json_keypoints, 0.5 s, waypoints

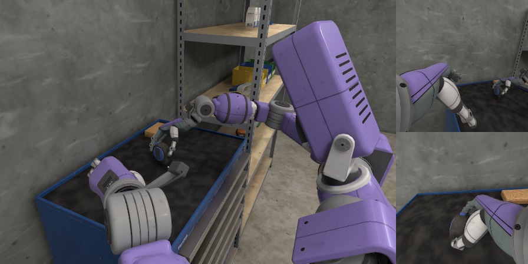R 650 -150 1017, 1 65 -76, 98 -14 -11, 65, tips 15 7 125, 21 86 125, 4 87 125, -12 87 122. L 493 205 1171, 22 -70 -68, -93 5 -35, 96, tips 15 12 123, 21 -106 124, 4 -106 125, -13 -107 122. Camera 191 549 1497, 37 -82 -44, -90 -43 3
{"right": {"points": [649.1, -227.6, 1108.4, 608.4, -143.8, 1021.7, 691.7, -155.3, 1012.8], "thumb": [15.0, 6.9, 124.6], "index": [21.1, 85.8, 125.4], "middle": [4.0, 87.2, 125.3], "ring": [-12.3, 86.5, 121.6]}, "left": {"points": [465.8, 288.9, 1252.6, 438.5, 207.9, 1150.3, 546.8, 202.6, 1191.4], "thumb": [15.0, 12.0, 123.1], "index": [21.1, -105.6, 124.2], "middle": [4.0, -106.2, 125.3], "ring": [-12.6, -106.9, 121.5]}}

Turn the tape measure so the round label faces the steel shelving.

{"right": {"points": [659.6, -227.3, 1092.2, 615.5, -149.7, 1004.7, 684.6, -149.4, 997.8], "thumb": [17.0, 30.9, 122.6], "index": [20.9, 74.5, 124.8], "middle": [4.5, 78.5, 124.1], "ring": [-12.5, 82.8, 121.4]}, "left": {"points": [465.6, 288.8, 1253.2, 438.3, 207.8, 1150.9, 546.7, 202.5, 1192.1]}}
